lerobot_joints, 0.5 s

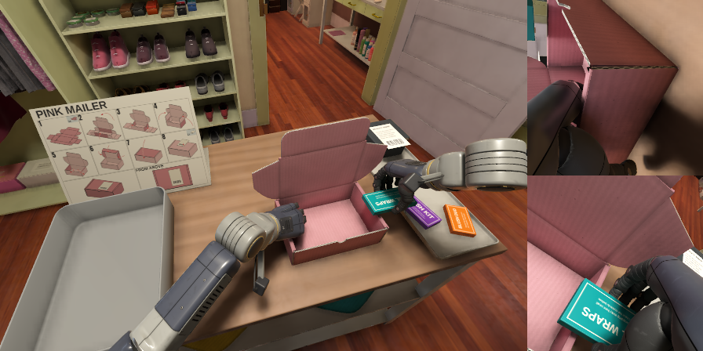R joints 54 98 -92 120 62 -66 72, 455 -146 112, -1 5 -100, 100 8 0, 50, tips 15 12 124, 21 77 125, 4 77 125, -13 76 122, -27 73 109. L joints 60 57 -92 111 57 -52 -55, 484 104 26, 61 6 -79, 0 100 8, 40, tips 15 -19 124, 21 -74 125, 4 -74 125, -12 -75 122, -28 -77 109. Torso joints 511. Base. Camera 154 183 584, 68 -8 -73, -18 -98 -5
{"right_j1.pos": 53.7, "right_j2.pos": 97.9, "right_j3.pos": -92.4, "right_j4.pos": 120.4, "right_j5.pos": 61.8, "right_j6.pos": -66.1, "right_j7.pos": 71.6, "right_grip.pos": 52, "right_thumb_x.pos": 15.4, "right_thumb_y.pos": 12.1, "right_thumb_z.pos": 124.3, "right_index_x.pos": 20.7, "right_index_y.pos": 76.8, "right_index_z.pos": 125.2, "right_middle_x.pos": 4.1, "right_middle_y.pos": 76.7, "right_middle_z.pos": 125.3, "right_ring_x.pos": -12.6, "right_ring_y.pos": 76.2, "right_ring_z.pos": 121.8, "right_little_x.pos": -27.1, "right_little_y.pos": 73.3, "right_little_z.pos": 109.4, "left_j1.pos": 60.2, "left_j2.pos": 56.5, "left_j3.pos": -92.2, "left_j4.pos": 111.5, "left_j5.pos": 57.2, "left_j6.pos": -52.4, "left_j7.pos": -55.4, "left_grip.pos": 41, "left_thumb_x.pos": 15.4, "left_thumb_y.pos": -19.4, "left_thumb_z.pos": 124.3, "left_index_x.pos": 21.3, "left_index_y.pos": -74.4, "left_index_z.pos": 125.0, "left_middle_x.pos": 3.9, "left_middle_y.pos": -74.1, "left_middle_z.pos": 125.1, "left_ring_x.pos": -12.0, "left_ring_y.pos": -75.0, "left_ring_z.pos": 121.7, "left_little_x.pos": -27.5, "left_little_y.pos": -77.0, "left_little_z.pos": 109.3, "t1.pos": 510.5, "forward.pos": 0.0, "left.pos": 0.0, "turn_left.pos": 0.0}

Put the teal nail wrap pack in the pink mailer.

{"right_j1.pos": 30.7, "right_j2.pos": 96.0, "right_j3.pos": -96.0, "right_j4.pos": 114.4, "right_j5.pos": 55.7, "right_j6.pos": -74.6, "right_j7.pos": 88.4, "right_grip.pos": 36, "right_thumb_x.pos": 14.9, "right_thumb_y.pos": 26.0, "right_thumb_z.pos": 122.7, "right_index_x.pos": 20.7, "right_index_y.pos": 69.2, "right_index_z.pos": 124.2, "right_middle_x.pos": 4.2, "right_middle_y.pos": 72.1, "right_middle_z.pos": 124.3, "right_ring_x.pos": -12.4, "right_ring_y.pos": 74.0, "right_ring_z.pos": 121.6, "right_little_x.pos": -27.2, "right_little_y.pos": 73.1, "right_little_z.pos": 109.4, "left_j1.pos": 60.0, "left_j2.pos": 56.8, "left_j3.pos": -91.8, "left_j4.pos": 111.8, "left_j5.pos": 57.3, "left_j6.pos": -52.7, "left_j7.pos": -55.1, "left_grip.pos": 41, "left_thumb_x.pos": 15.6, "left_thumb_y.pos": -19.2, "left_thumb_z.pos": 123.9, "left_index_x.pos": 21.3, "left_index_y.pos": -74.3, "left_index_z.pos": 125.0, "left_middle_x.pos": 3.9, "left_middle_y.pos": -74.0, "left_middle_z.pos": 125.1, "left_ring_x.pos": -12.0, "left_ring_y.pos": -75.0, "left_ring_z.pos": 121.8, "left_little_x.pos": -27.6, "left_little_y.pos": -77.9, "left_little_z.pos": 109.3, "t1.pos": 507.7, "forward.pos": 0.0, "left.pos": 0.0, "turn_left.pos": 0.0}
